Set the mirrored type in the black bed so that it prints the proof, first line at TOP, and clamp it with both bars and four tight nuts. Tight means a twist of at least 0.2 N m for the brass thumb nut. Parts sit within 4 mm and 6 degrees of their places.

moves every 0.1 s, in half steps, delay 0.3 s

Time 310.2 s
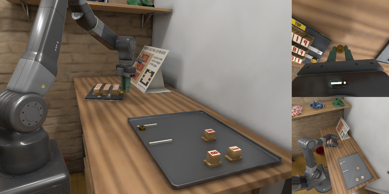C517 R474568502501600499576499435026e430460437

R443522530502484501500
R474532512
R494522501
R498508499500500500500
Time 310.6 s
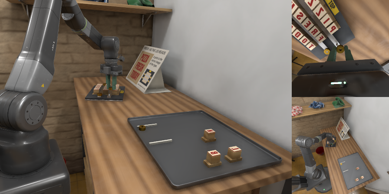C517 R456571511500600499590500457026e423461442

hold
hold
hold
hold
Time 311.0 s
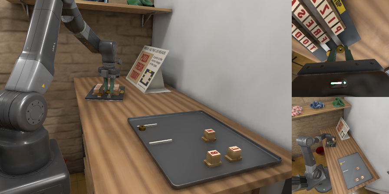C517 R456574512500600500590500457026e423462444

R501498498
hold
R501498496
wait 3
R501498498
R501500498
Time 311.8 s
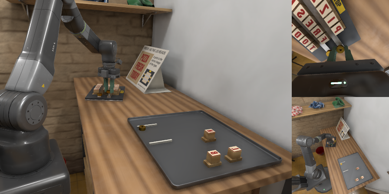C517 R456574511500600500590500457026e423462443

R503502495
R501506496
R501508498
R500508498
R499506496
